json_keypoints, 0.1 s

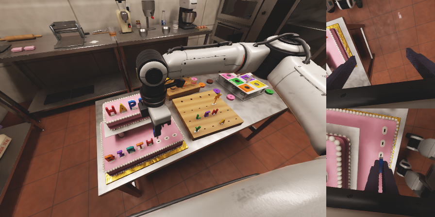R 368 -54 174, 0 0 -100, -99 -14 0, 8. L 392 411 320, 0 1 -100, 0 100 1, 128. Base. Head -15 48. Camera 146 -20 551, 65 -17 -74, -26 -97 0
{"right": {"points": [368.1, -54.2, 293.5, 381.3, -52.3, 173.5, 353.8, -56.3, 173.6]}, "left": {"points": [392.6, 410.6, 440.1, 392.3, 485.3, 320.5, 392.4, 337.3, 319.7]}, "base": [0.0, 0.0, 0.000], "head": [-0.261, 0.837]}

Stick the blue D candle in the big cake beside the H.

{"right": {"points": [368.5, -56.3, 286.5, 381.3, -54.5, 166.5, 354.6, -58.4, 166.6]}, "left": {"points": [392.6, 410.8, 440.0, 392.3, 485.4, 320.4, 392.4, 337.4, 319.6]}, "head": [-0.263, 0.837]}
